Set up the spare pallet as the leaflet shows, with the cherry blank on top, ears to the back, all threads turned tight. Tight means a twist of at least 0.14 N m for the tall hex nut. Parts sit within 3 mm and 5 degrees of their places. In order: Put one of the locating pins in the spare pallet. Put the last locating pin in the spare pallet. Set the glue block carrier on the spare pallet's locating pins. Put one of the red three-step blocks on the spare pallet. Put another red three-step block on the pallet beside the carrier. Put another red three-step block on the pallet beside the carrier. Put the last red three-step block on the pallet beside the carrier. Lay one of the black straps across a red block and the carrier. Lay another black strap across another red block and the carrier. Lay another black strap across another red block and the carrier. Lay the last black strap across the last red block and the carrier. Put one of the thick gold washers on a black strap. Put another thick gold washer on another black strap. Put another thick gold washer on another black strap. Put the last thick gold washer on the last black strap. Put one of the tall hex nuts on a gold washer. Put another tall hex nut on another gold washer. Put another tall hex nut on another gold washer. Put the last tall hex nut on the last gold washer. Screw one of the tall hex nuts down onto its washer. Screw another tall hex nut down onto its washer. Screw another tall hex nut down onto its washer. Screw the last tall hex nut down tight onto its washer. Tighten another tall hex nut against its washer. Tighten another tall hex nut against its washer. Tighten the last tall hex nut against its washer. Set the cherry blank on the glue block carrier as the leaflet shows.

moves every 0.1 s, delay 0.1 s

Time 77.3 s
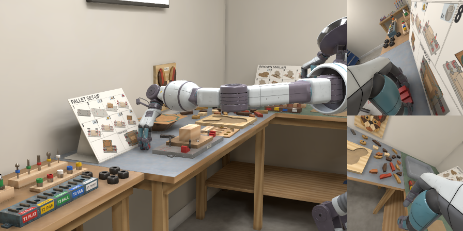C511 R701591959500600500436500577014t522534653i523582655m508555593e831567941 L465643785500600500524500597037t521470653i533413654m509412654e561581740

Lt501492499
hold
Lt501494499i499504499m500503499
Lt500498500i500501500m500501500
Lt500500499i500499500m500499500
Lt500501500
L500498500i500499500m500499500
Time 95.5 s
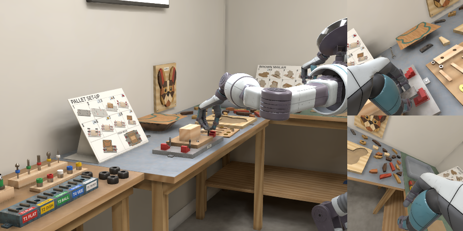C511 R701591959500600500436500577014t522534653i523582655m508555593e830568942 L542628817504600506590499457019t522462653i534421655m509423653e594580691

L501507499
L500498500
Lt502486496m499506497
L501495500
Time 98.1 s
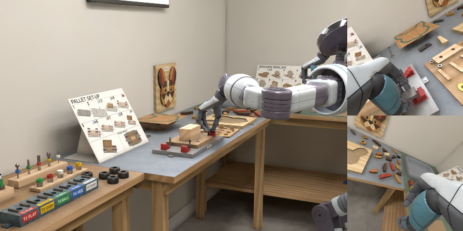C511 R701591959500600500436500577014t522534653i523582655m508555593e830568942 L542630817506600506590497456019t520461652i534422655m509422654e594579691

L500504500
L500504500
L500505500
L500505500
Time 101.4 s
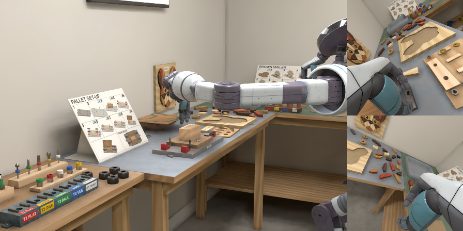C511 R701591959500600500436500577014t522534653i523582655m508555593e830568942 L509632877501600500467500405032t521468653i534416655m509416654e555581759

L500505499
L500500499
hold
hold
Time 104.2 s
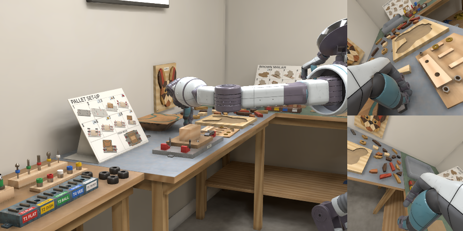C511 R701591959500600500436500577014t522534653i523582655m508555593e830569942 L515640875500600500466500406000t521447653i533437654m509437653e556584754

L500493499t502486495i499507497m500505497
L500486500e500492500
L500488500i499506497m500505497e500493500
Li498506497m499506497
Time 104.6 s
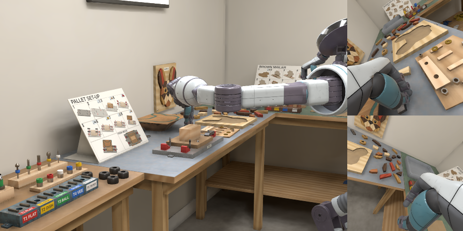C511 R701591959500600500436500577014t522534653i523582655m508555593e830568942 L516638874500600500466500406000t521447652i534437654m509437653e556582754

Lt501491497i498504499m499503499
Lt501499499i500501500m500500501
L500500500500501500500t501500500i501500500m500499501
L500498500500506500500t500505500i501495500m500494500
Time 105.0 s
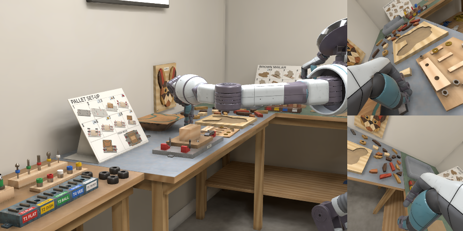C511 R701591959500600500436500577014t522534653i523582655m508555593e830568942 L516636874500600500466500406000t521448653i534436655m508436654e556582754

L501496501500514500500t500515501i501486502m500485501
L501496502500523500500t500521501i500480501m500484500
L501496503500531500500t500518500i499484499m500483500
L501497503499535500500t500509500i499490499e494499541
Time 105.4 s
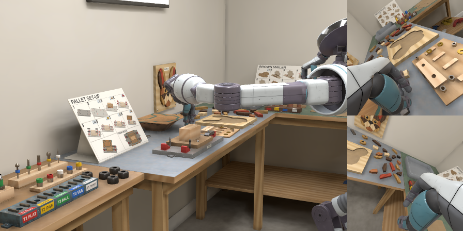C511 R701591959500600500436500577014t522534653i523582655m508555593e830568942 L516635874500600500449500414017t522461653i535424656m509424655e555582759

L501497504499536500500
L502497504499536500500t500501500m501499500
L502498505499536500500
L502499505498537500500e501497547
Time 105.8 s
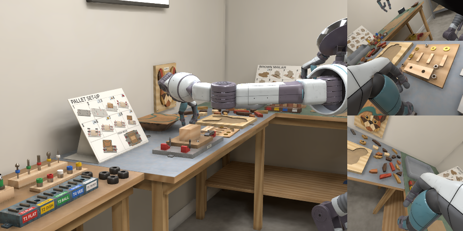C511 R701591959500600500436500577014t522534653i523582655m508555593e830568942 L516634875500600501414501449036t522470653i534414655m509413654e553583775

L502499505498537501500e501494547
L503499505498536501500e503493541
L503500505499535501500e503494537
L502501504499530500500e503488531
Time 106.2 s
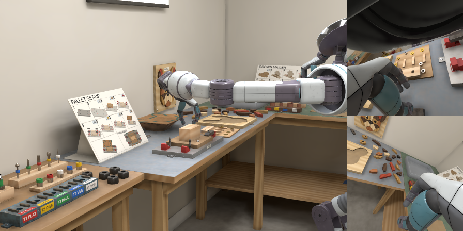C511 R701591959500600500436500577014t522534653i523582655m508555593e830568942 L517633877500600501400500498036t522470653i534414655m509414654e553581793

L501502504499524501500e503481523
L501504502499515501500e502485514
L501506501499507501500
L500506500
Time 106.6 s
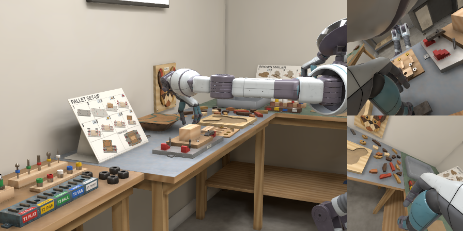C511 R701591959500600500436500577014t522534653i523582655m508555593e830568942 L518634879500600501406500533036t522470653i534414655m509414654e555576802

hold
hold
hold
L500502503
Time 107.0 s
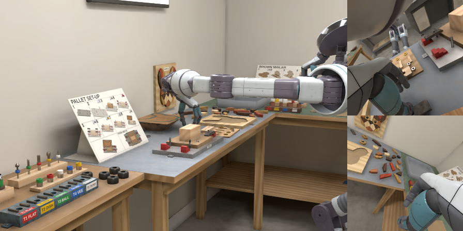C511 R701591959500600500436500577014t522534653i523582655m508555593e830568942 L518636879500600500406500534036t522470653i534414655m509414654e555576803

L500505506500499500500
L500509506
L500509504
L500507502
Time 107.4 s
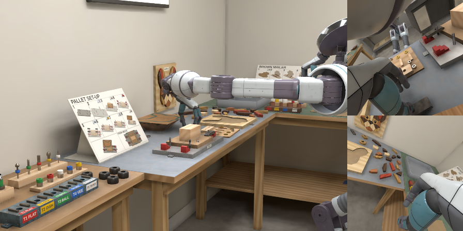C511 R701591959500600500436500577014t522534653i523582655m508555593e830568942 L518638881500600500406500533036t522470653i534414655m509414654e555577805

L500505501
hold
hold
hold
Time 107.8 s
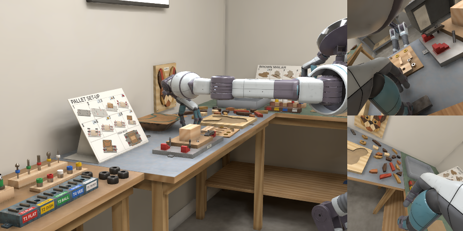C511 R701591959500600500436500577014t522534653i523582655m508555593e830568942 L518640881499600500406499533036t522470653i534414655m509414654e555578805

L499501499504500498500
L499501497509500496500
L498500496514500494500
L498500495516500494500e496504473
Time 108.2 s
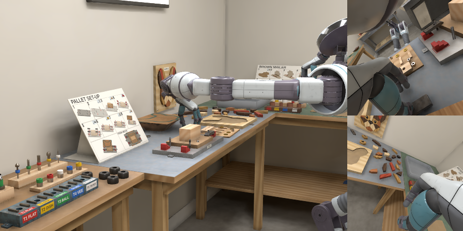C511 R701591959500600500436500577014t522534653i523582655m508555593e830568942 L518640881503600508406500533036t522470653i534414655m509414654e555579802

L498501495517500494500
L499502496516500494500
L499504497511500496500
L499504499
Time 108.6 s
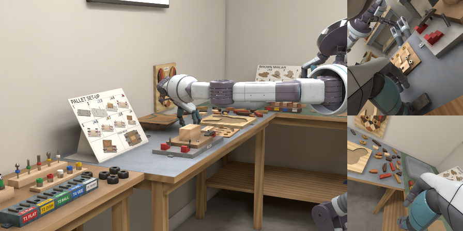C511 R701591959500600500436500577014t522534653i523582655m508555593e830568942 L518640880511595531406500533036t521470653i534414655m509414654e553582791

L500503501
hold
hold
Lt501502501
L501503500
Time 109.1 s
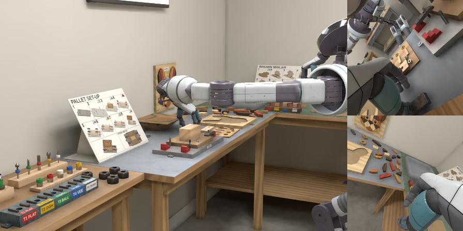C511 R701591959500600500436500577014t522534653i523582655m508555593e830568942 L517640880511594533406499533035t521469653i534414655m509414654e553583789

L505503499
L510503497
L514503496
L516503495
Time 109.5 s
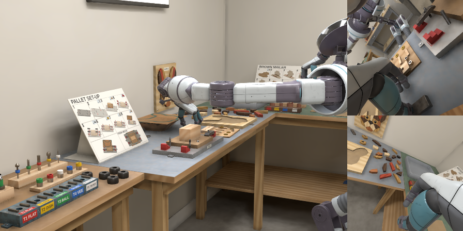C511 R701591959500600500436500577014t522534653i523582655m508555593e830568942 L520640879510594533406499533039t520474654i534414655m509414654e553583787

L515503495t502497499
L512503495t503496499
L507501497e500497495
L502498500498500499500t503496499
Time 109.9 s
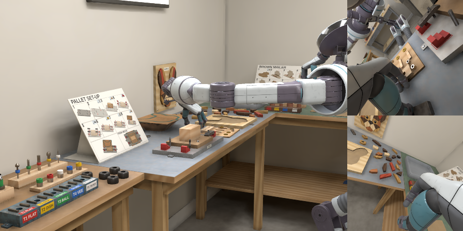C511 R701591959500600500436500577014t522534653i523582655m508555593e830568942 L525640877510594533406499533039t520473653i534414655m509414654e553584781

L498495502494500501500t503496500
L496492504489500503500
L492491506485500505500t500499500
L488493508482500506500t498501500
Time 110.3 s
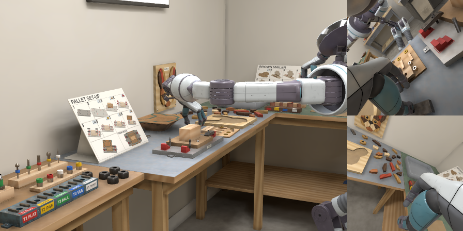C511 R701591959500600500436500577014t522534653i523582655m508555593e830568942 L524638878508597523406500533034t523469653i534414655m509414654e553581785

L486495508483500506500
L487497508485500506500
L491498504491500504500
hold
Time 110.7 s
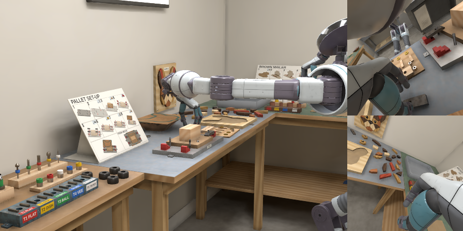C511 R701591959500600500436500577014t522534653i523582655m508555593e830568942 L518637880501600502406500533035t522470653i534414655m509414654e554578801

hold
hold
L499500497500507500500t500502500i500498500m500498500e501488502
L498501494499514500500t500506500i500495500m500495500e502481505
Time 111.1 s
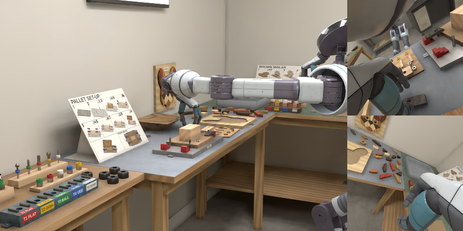C511 R701591959500600500436500577014t522534653i523582655m508555593e830568942 L518636879500600500406500534035t522470653i534414655m509414654e555577803

L498502493499517500500t500509500i500492500m500492500e503482504
L499506493500516500500t500509500i500492500m500492500e501489503
L499510495500512501500e500495501
L499515497500508501500e500502500
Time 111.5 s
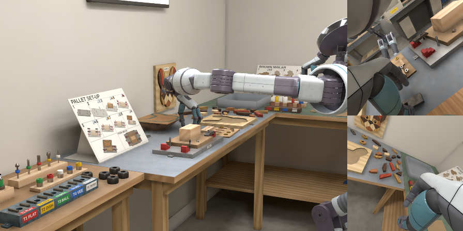C511 R701591959500600500436500577014t522534653i523582655m508555593e830568942 L517638877500600500416500554053t521479653i534405655m510405654e555571805

L500514499500504500500t500501500e499505503
L500510500
L500506500
hold
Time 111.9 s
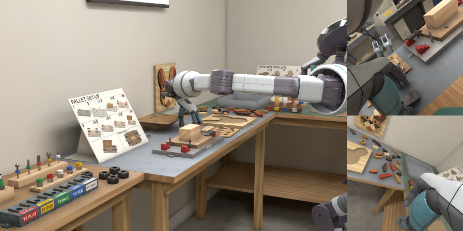C511 R701591959500600500436500577014t522534653i523582655m508555593e830568942 L517643876500600500419500559056t521481653i534404655m510404654e555572805

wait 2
Lt500496500i500504500m500503500
Lt500493500i500508500m500507500
Lt500490500i500511500m500510500
Lt500489500i500512500m500511500
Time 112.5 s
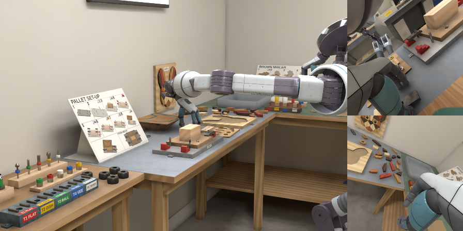C511 R701591959500600500436500577014t522534653i523582655m508555593e830568942 L517643876500600500419500559051t521478653i534406655m510407654e555572806

Lt500502500i500512500m500511500
Li499513499m500511500
Lt500507500i499508499m500511500
Li500507500m500505500
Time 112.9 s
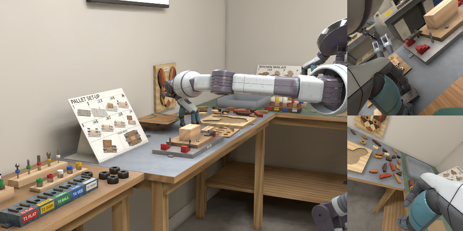C511 R701591959500600500436500577014t522534653i523582655m508555593e830568942 L517643876500600500419500559033t521474653i534420655m510421655e555572806

Lt500498500i500502500m499501500
Lt501490499i500504499m499502499
L499499500t501483497i499506497m499506497
L499494500t501480496i498509497m500509496
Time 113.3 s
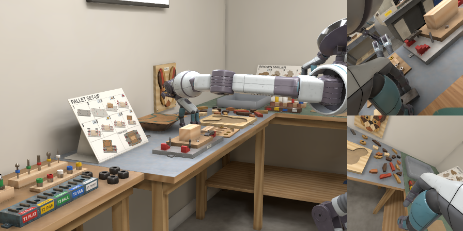C511 R701591959500600500436500577014t522534653i523582655m508555593e830568942 L517643876500600500419500559028t522474653i534426655m509426654e555572805

L500485499500498500500m500507497
L501477498500495500500i499508498m500508497e500488495
L501472494500484500500t501485497i499508498e499486486
L501472490500474500500t501484497i499508498m499508497e497488477
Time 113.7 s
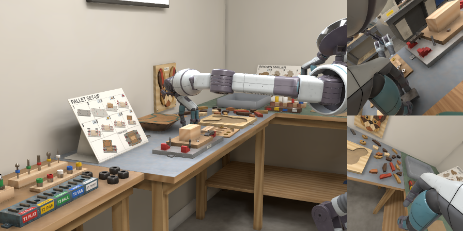C511 R701591959500600500436500577014t522534653i523582655m508555593e830568942 L517638876500600500417500556019t522468652i533428654m509429653e555570804

L500478486500467500500m499508497e496494466
L500482485501464500500e495498459
L500487485501463499500e497498455
L500489485501463499500e499499451
